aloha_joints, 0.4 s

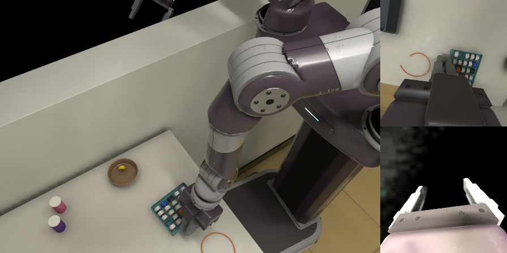R joints 76 57 6 95 64 49 1, 305 -543 213, 64 23 -73, 62 -71 32, 94. L joints -20 55 35 89 34 -20 2, 445 95 63, 34 7 -94, 26 -96 2, 11. Torso joints 863. Camera 563 338 856, -26 -54 -80, -90 43 1
[-0.351, 0.966, 0.604, 1.554, 0.589, -0.342, 0.031, 0.12, 1.328, 0.997, 0.107, 1.664, 1.113, 0.858, 0.016, 1.00, 0.863]

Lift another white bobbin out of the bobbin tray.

[-0.328, 1.073, 0.574, 1.487, 0.630, -0.341, -0.031, 0.09, 1.327, 0.998, 0.106, 1.663, 1.113, 0.858, 0.017, 1.00, 0.863]
